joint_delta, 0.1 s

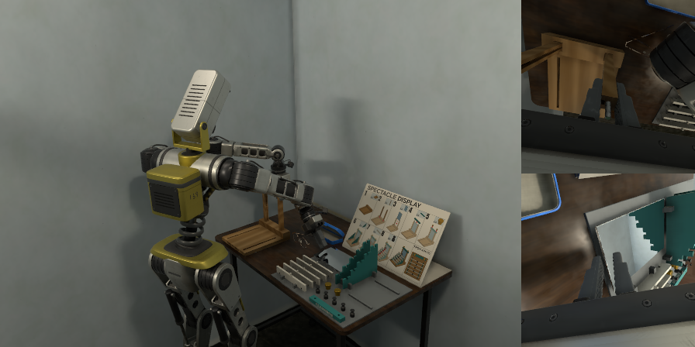R joints 60 21 -94 50 54 -98 61, 459 -316 38, -26 -63 -73, -29 -67 68, 15. L joints 86 -9 -98 53 -88 82 39, 492 -87 211, 0 0 -100, -39 -92 0, 17. Torso joints 455. Base. Camera -1162 -1115 1018, 78 53 -33, 55 -84 -6

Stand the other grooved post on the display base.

L500500500500500500500531 B500500500
